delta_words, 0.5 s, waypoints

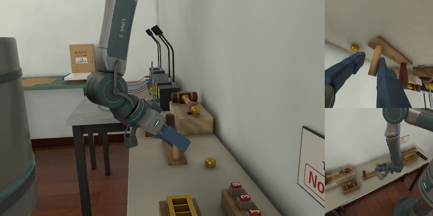R 24 279 738, 61 67 42, -56 0 83, 36. Base. Camera 1155, -1 24 97, 100 3 0

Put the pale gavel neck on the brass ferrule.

R near 1 tipaway 0 close 24 B500500500
